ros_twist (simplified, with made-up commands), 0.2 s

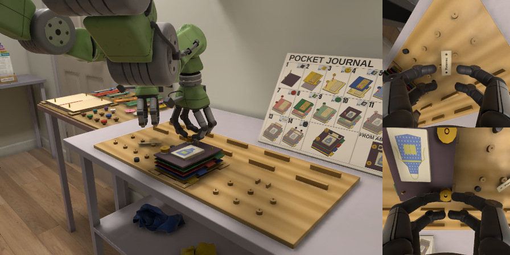R 479 56 869, 8 0 -100, -5 100 0, 18, tips 19 -18 130, 18 17 131, -18 10 128, -18 -9 128. L 456 225 866, -11 -17 -98, 66 72 -20, 33, tips 19 25 131, 18 -25 131, -18 -24 131, -18 24 130. Base. Camera -100 -529 1183, 66 68 -33, 71 -70 -2

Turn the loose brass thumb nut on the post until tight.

right_twist: {linear: {x: -0.010, y: -0.038, z: 0.002}, angular: {x: 0.00, y: -0.03, z: -2.05}}
right_gripper: {position: 0.004}
right_thumb: {thumb_x: 0.000, thumb_y: 0.000, thumb_z: 0.000}
right_index: {index_x: 0.000, index_y: 0.000, index_z: 0.000}
right_middle: {middle_x: 0.000, middle_y: 0.000, middle_z: 0.000}
right_ring: {ring_x: 0.000, ring_y: 0.000, ring_z: 0.000}
left_twist: {linear: {x: 0.000, y: 0.000, z: 0.000}, angular: {x: 0.00, y: 0.00, z: 0.00}}
left_gripper: {position: 0.033}
left_thumb: {thumb_x: 0.000, thumb_y: 0.000, thumb_z: 0.000}
left_index: {index_x: 0.000, index_y: 0.000, index_z: 0.000}
left_middle: {middle_x: 0.000, middle_y: 0.000, middle_z: 0.000}
left_ring: {ring_x: 0.000, ring_y: 0.000, ring_z: 0.000}
cmd_vel: {linear: {x: 0.000, y: 0.000}, angular: {z: 0.00}}
